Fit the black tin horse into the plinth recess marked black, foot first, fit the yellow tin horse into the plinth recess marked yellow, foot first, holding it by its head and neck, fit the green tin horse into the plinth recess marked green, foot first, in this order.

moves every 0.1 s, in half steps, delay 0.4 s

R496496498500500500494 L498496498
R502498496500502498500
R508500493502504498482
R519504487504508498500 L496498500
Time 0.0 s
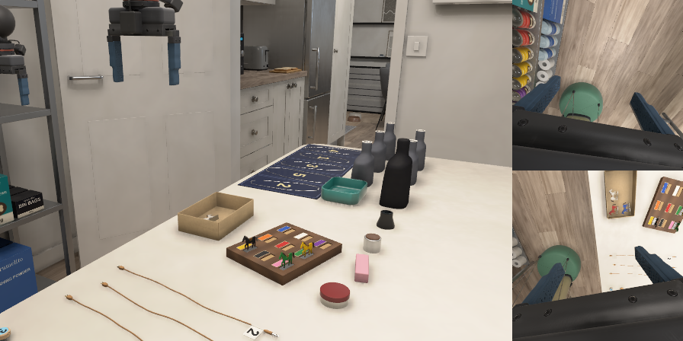C517 R454521460500600500594500465110e447411345 L334547563500600500594500465110e220539532

R529508482506510496488
R540516474506512494500
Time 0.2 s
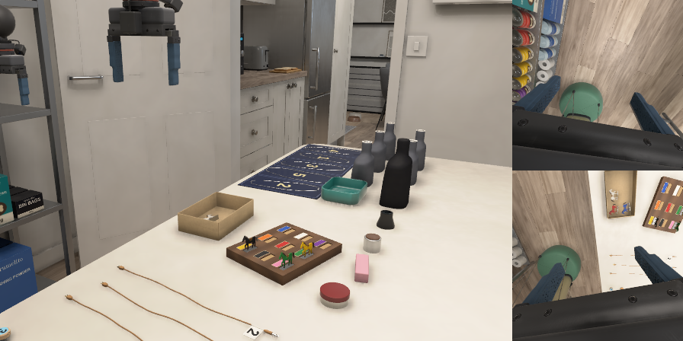C517 R454521460500600500594500465104e447411345 L334547563500600500594500465110e220539532

R550524467506512494488
R560532464506512494500
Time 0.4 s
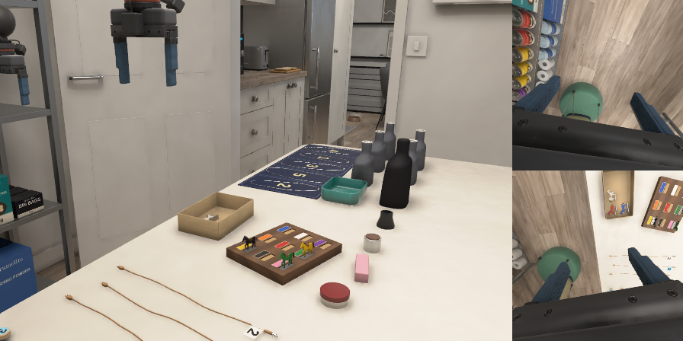C517 R456521459500600501593500463091e447411345 L334547563500600500594500465110e220539532

R569542460508514495487
R573550458508514496500
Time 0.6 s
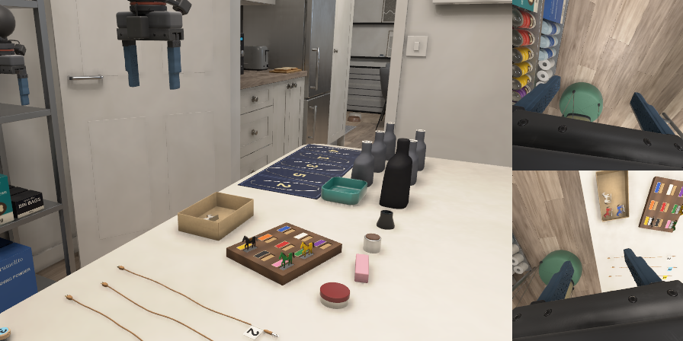C517 R460523457502600503591500459079e446409344 L334547563500600500594500465110e220539532

R571554458506512496488
R567558458506512494500
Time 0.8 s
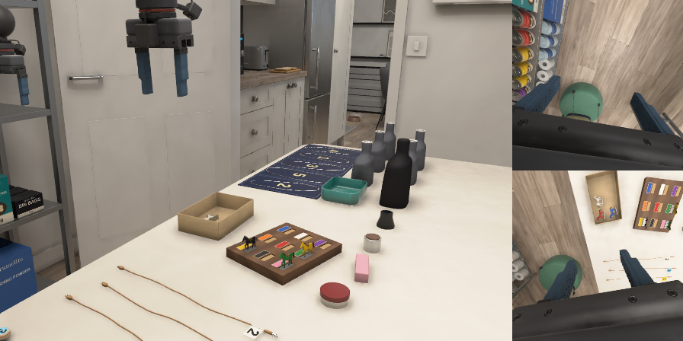C517 R466526454504600505589499455067e444407343 L333547563500600500594500465110e220539532

R565564460506512492487
R560566464506512494500
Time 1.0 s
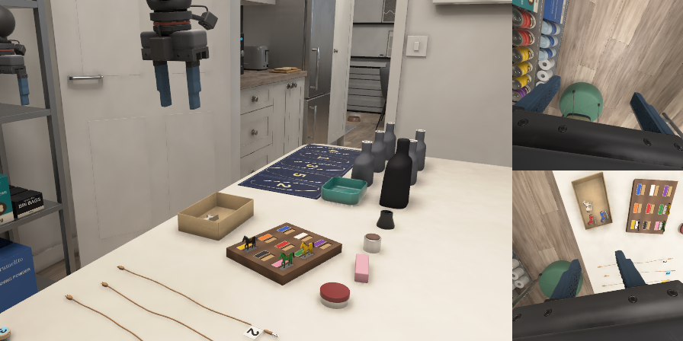C517 R474532450506600508587499450054e444406342 L334547563500600500594500465110e220539532

R558572466506514494495
R554576467506514494500
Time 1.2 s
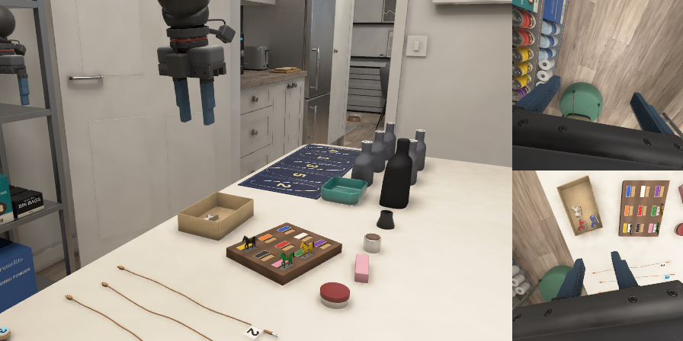C517 R482538445507599510584499446041e444408342 L334547563500600500594500465110e220539532

R548580471506514494500
R538576476508512495500
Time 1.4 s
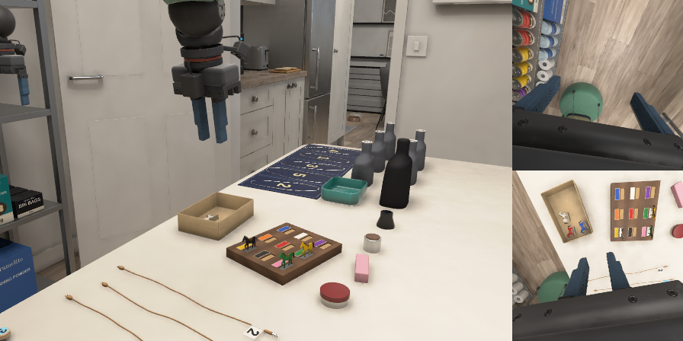C517 R487543442509599511583499444028e445410342 L334547563500600500594500465110e220539532

R529570482506512494500
R519560487506512494500
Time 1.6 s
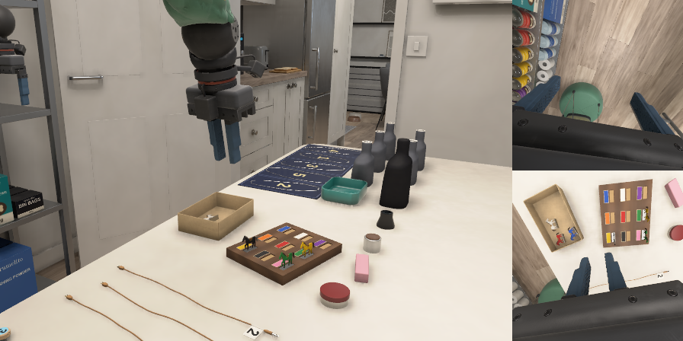C517 R495554438512598514579499438023e447414343 L334547563500600500594500465110e220539532

R511552491504510496500
R504536494502506496500
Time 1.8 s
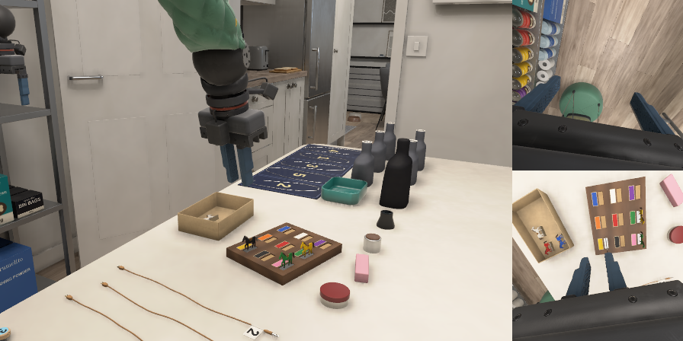C517 R501563435514598515576500435023e449420344 L334547563500600500594500465110e220539532

R500522498
R498510498
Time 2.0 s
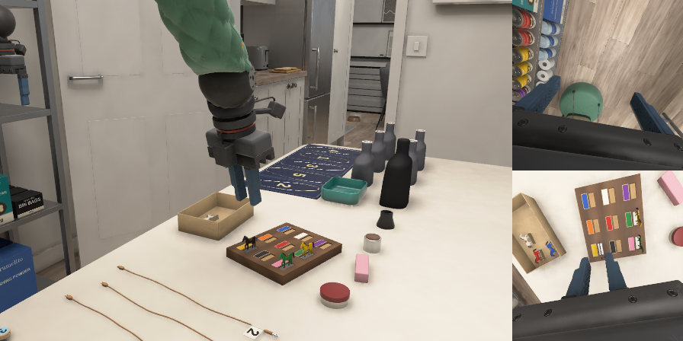C517 R504570433516597517573500431023e450425345 L334547563500600500594500465110e220539532

R498500500
hold
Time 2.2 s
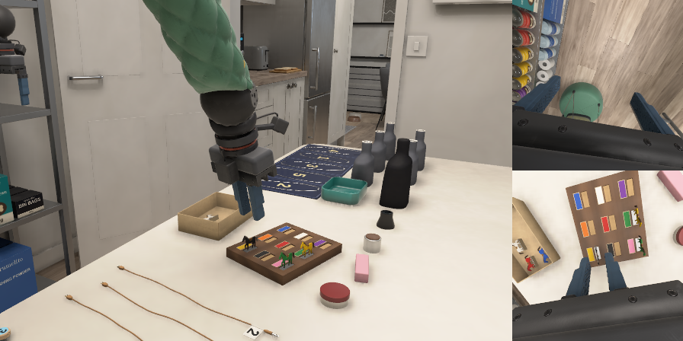C517 R505576432518597518570500429023e451430345 L334547563500600500594500465110e220539532

hold
hold
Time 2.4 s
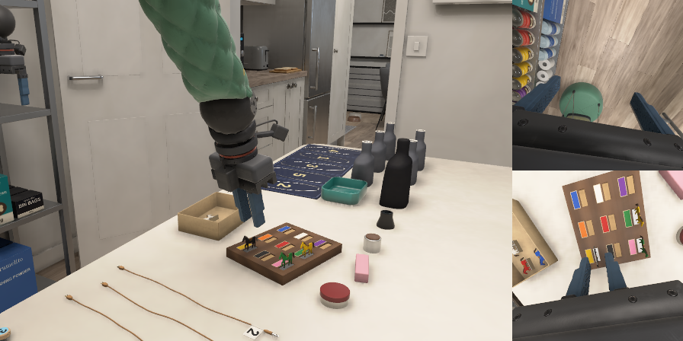C517 R505578432518597518570500429023e451432346 L334547563500600500594500465110e220539532

hold
hold
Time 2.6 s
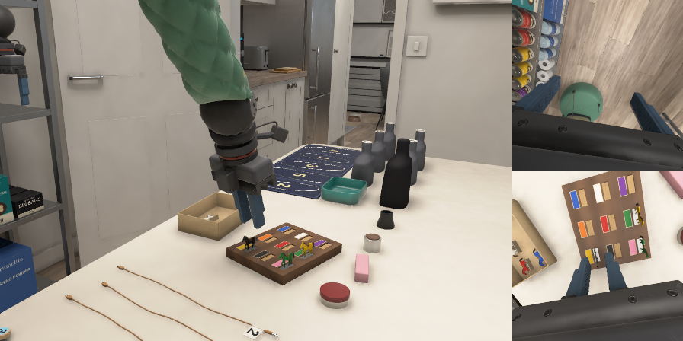C517 R505579432519597518570500429023e451433346 L334547563500600500594500465110e220539532

R494494498
R494492498
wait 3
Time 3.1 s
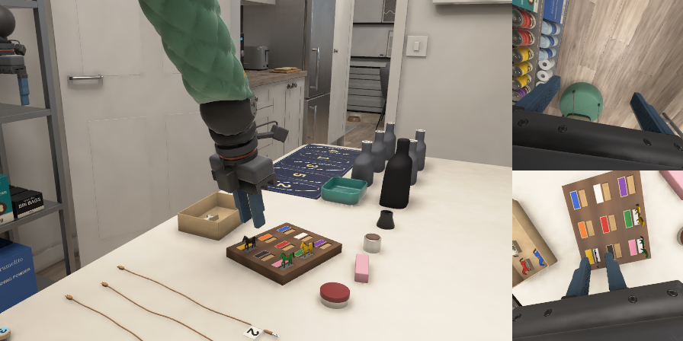C517 R505579432519597518570500429023e451433346 L334547563500600500594500465110e220539532

R498502502
R498508504
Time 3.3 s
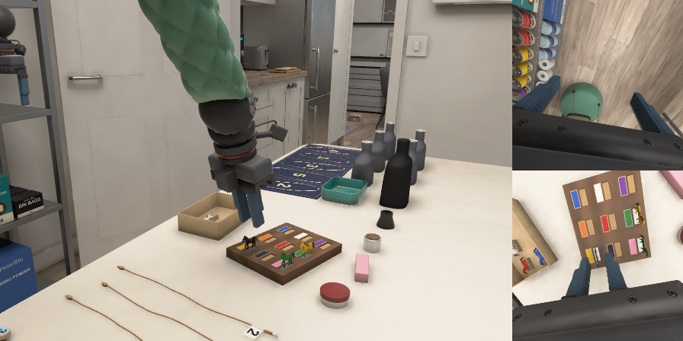C517 R505578432519597518570500429023e451432346 L334547563500600500594500465110e220539532

R496518504
R496528504500498500500
R496536504
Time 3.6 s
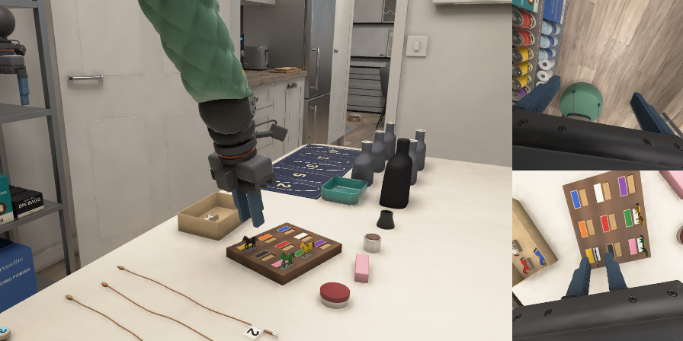C517 R505578432519597518570500429023e451432346 L334547563500600500594500465110e220539532

R498538500
R498530498
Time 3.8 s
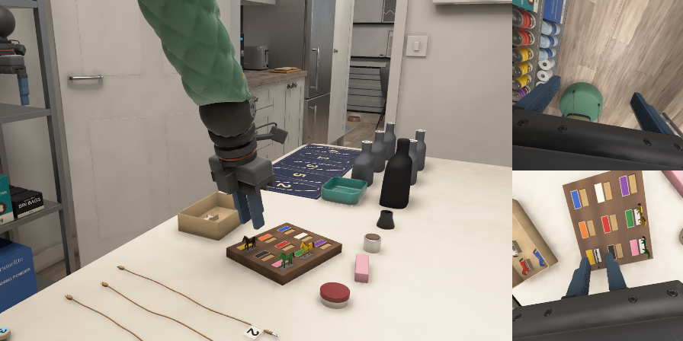C517 R505579433519597518570500429023e452434346 L334547563500600500594500465110e220539532

R496518498500500498492
R496506500
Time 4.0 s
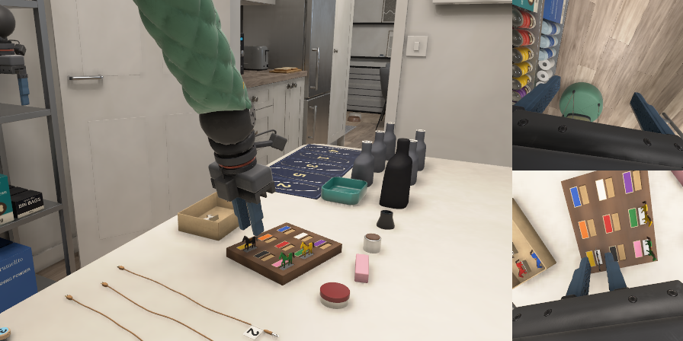C517 R505584434518597518571500429023e452437346 L334547563500600500594500465110e220539532

R496500500
hold
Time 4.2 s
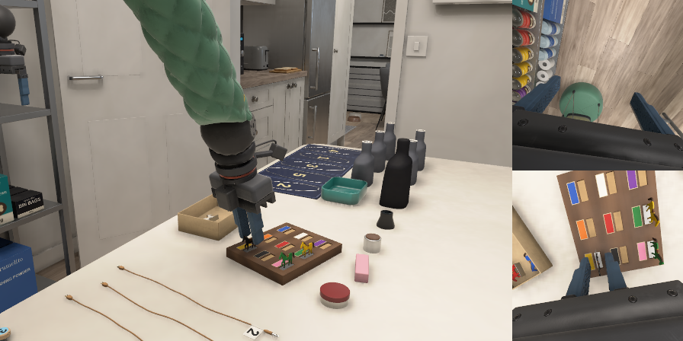C517 R505588434518597518571500429023e452441347 L334547563500600500594500465110e220539532

R498496498500500500484
hold
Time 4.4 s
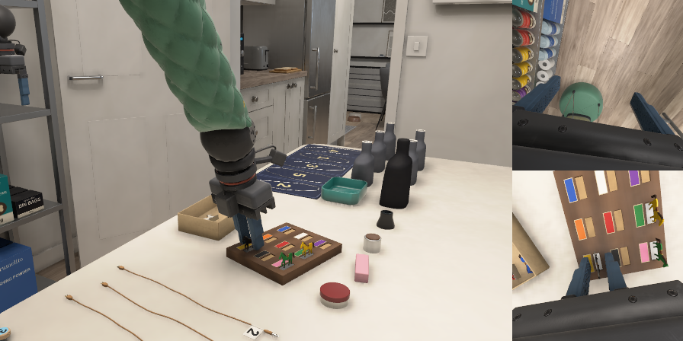C517 R505590434518597518571500429023e453443347 L334547563500600500594500465110e220539532

hold
hold
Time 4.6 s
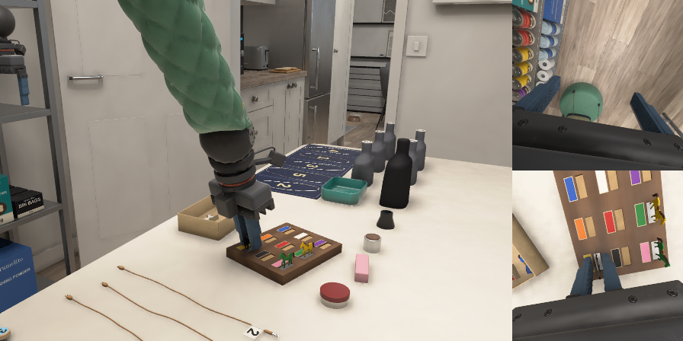C517 R505590434519597518571500429015e453443347 L334547563500600500594500465110e220539532

R498490498
R498484498
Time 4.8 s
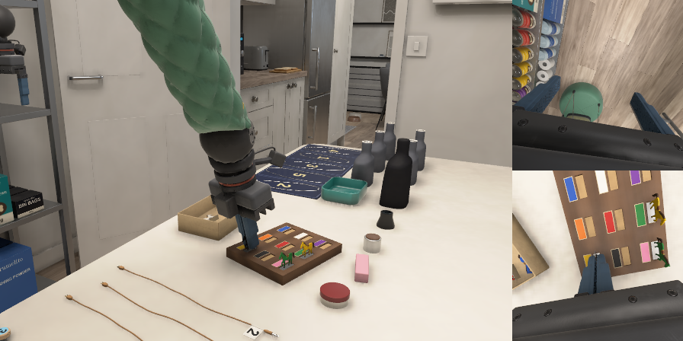C517 R505590434518597518571500429001e453444347 L334547563500600500594500465110e220539532

R502478494
R507476490
R515480481
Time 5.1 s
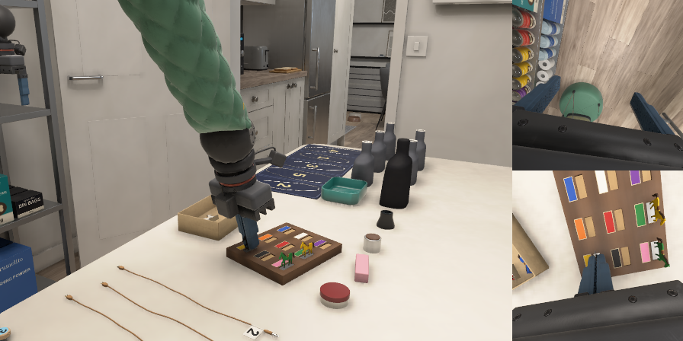C517 R505590434518597518571500429001e453444347 L334547563500600500594500465110e220539532

R524486471
R528494468
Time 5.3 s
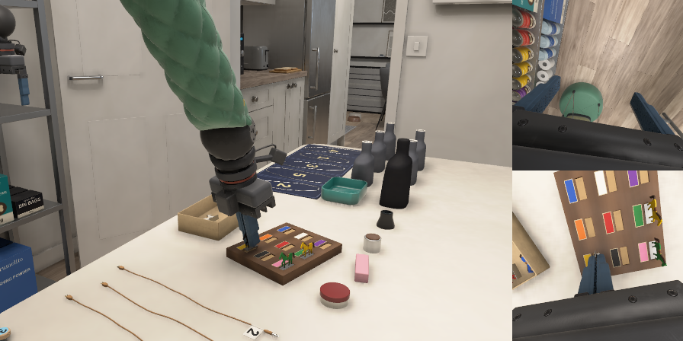C517 R505589433518597518571500429001e453442347 L334547563500600500594500465110e220539532

R524500473
R513506483
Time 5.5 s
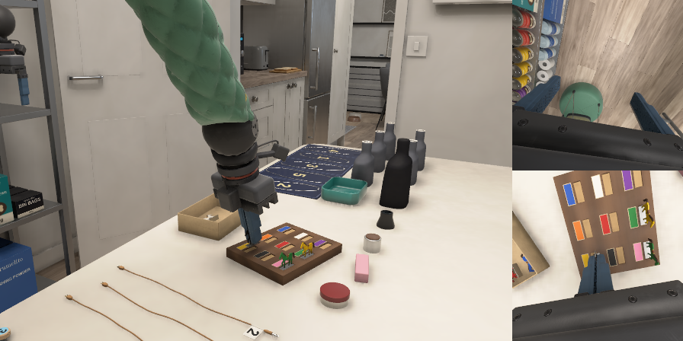C517 R506587432518597518571500429001e452440347 L334547563500600500594500465110e220539532

R505506490
R500502496
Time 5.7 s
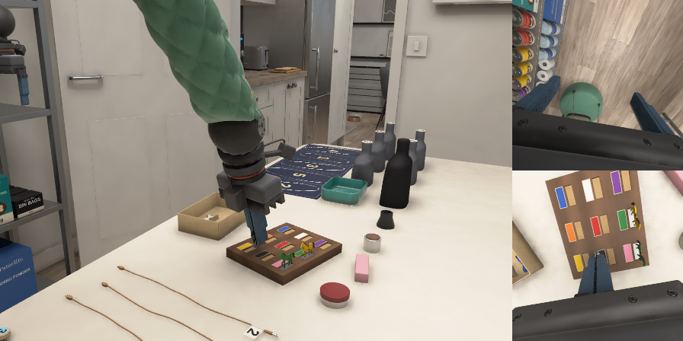C517 R509586429518597518571500429001e452439347 L334547563500600500594500465110e220539532

hold
hold
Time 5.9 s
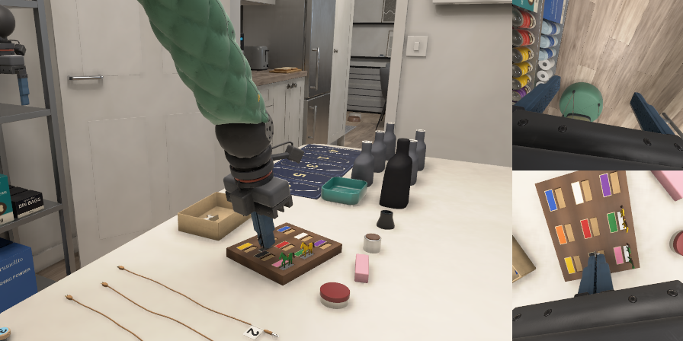C517 R512586427518597518571500429001e452438347 L334547563500600500594500465110e220539532

hold
R496500500
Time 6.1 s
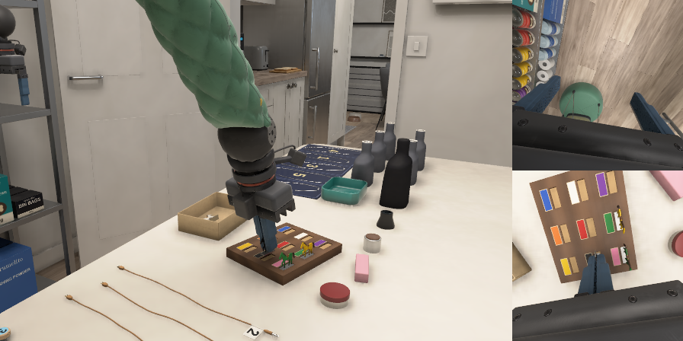C517 R512588426518597518571500429001e452439347 L334547563500600500594500465110e220539532

R496506500
R496506498
R498504498
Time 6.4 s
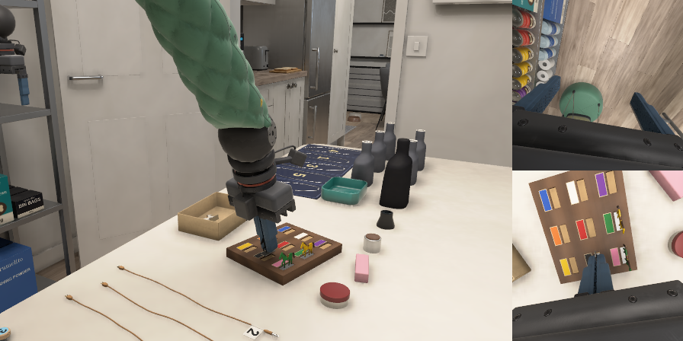C517 R513588426518597518571500429001e452439347 L334547563500600500594500465110e220539532

R498504498
R498502500
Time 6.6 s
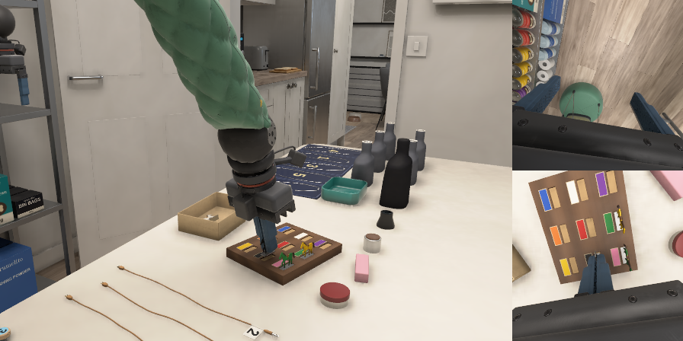C517 R512588426518597518571500429001e452440347 L334547563500600500594500465110e220539532

R498500500
hold
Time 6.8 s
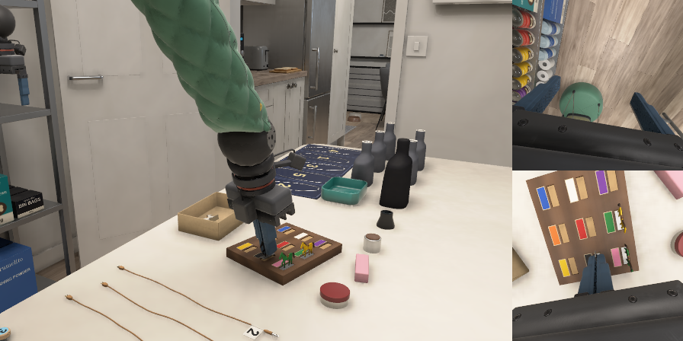C517 R512589426518597518571500429001e452441347 L334547563500600500594500465110e220539532

R496498498
hold
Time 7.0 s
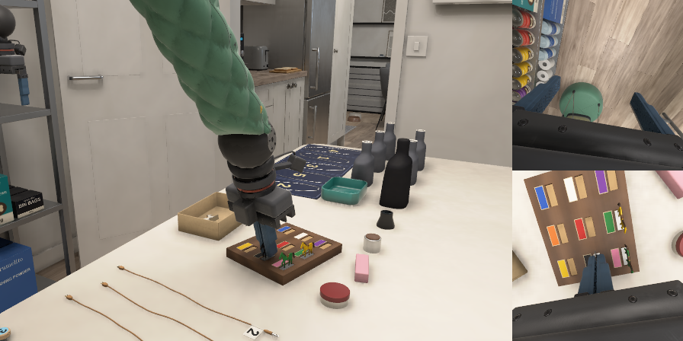C517 R512590426518597518571500429001e452441347 L334547563500600500594500465110e220539532

R496498498500500500523
hold
hold
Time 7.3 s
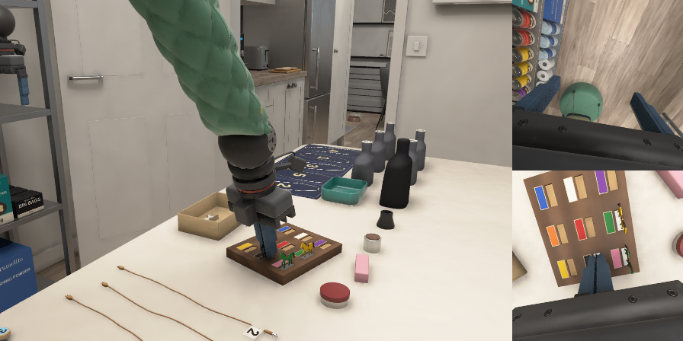C517 R513590426518597518571500429001e452442347 L334547563500600500594500465110e220539532

hold
R498494500
R498486500
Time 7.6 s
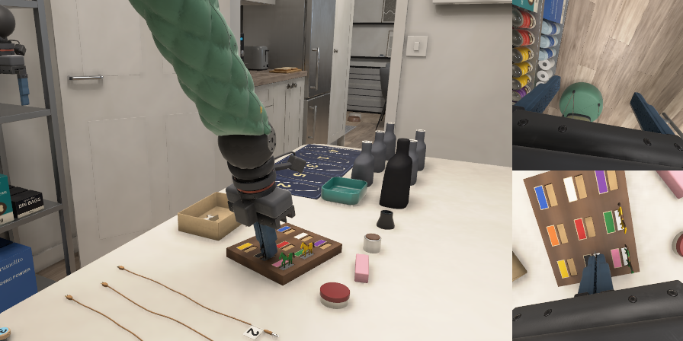C517 R512590426518597518571500429006e452442347 L334547563500600500594500465110e220539532

R498478500
R502468498
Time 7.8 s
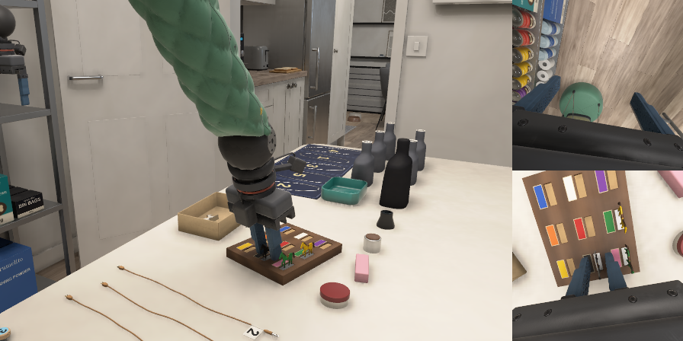C517 R512591426518597518571500429024e452442347 L334547563500600500594500465110e220539532

R510462497
R530460496
